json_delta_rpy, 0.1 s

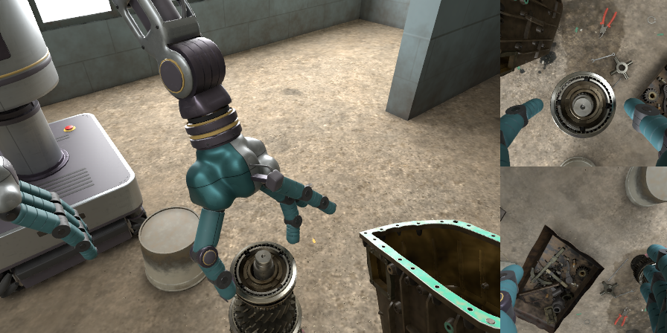R 735 -54 520, 0 0 -100, 0 100 0, 202, tips 0 -119 232, 37 116 235, 0 116 235, -37 116 235. L 962 315 496, 38 6 -92, 14 -99 0, 138, tips 0 84 232, 37 -164 207, 0 -82 235, -37 -164 207. Camera 1280 95 1004, -66 43 -61, 57 82 -4

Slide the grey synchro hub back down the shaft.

{"left": {"position": {"x": 0.2, "y": -0.2, "z": -7.3}}}
